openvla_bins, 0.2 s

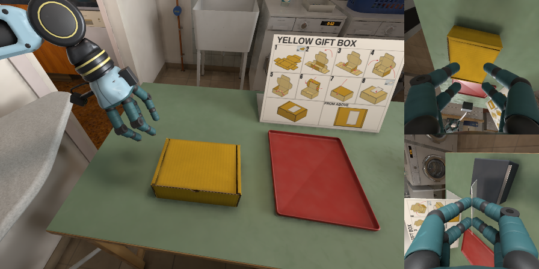R 715 54 362, 10 -5 99, 5 100 4, 0, tips 19 -6 129, 19 7 129, -19 6 129, -19 -6 129. L -127 -21 418, 41 68 61, -4 -65 76, 35, tips 19 25 131, 19 -26 131, -19 -26 131, -19 25 131. Base. Head 8 47. Camera 492, 0 -68 -73

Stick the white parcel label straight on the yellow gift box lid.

95 125 131 122 133 62 0 128 128 128 128 128 128 128 128 128 128 128 128 128 128 128 128 128 128 79 128 128 128 128 128 128 128 128 128 128 128 128 128 128 128 128 128
